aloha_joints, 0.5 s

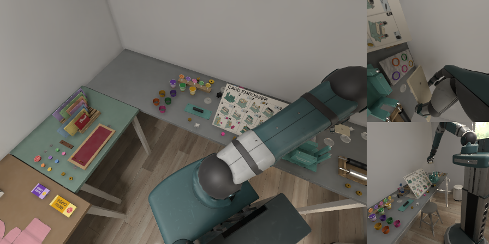R joints 91 51 90 -10 -48, 36 -691 1165, -45 -33 -83, 59 -81 0, 33, tips 14 14 124, 15 79 125, 6 45 62. Torso joints 935. Base. Head -28 58. Camera 1 140 1873, 47 -25 -85, -47 -88 0
[1.584, 0.899, 1.574, -0.181, -0.845, 0.35, 0.014, 0.014, 0.124, 0.015, 0.079, 0.125, 0.006, 0.045, 0.062, 0.935, 0.000, 0.000, 0.000, -0.489, 1.013]

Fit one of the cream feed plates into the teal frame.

[1.591, 1.154, 1.478, -0.344, -0.836, 0.19, 0.015, 0.030, 0.122, 0.016, 0.062, 0.123, 0.006, 0.045, 0.062, 0.936, 0.000, 0.000, 0.000, -0.488, 1.013]
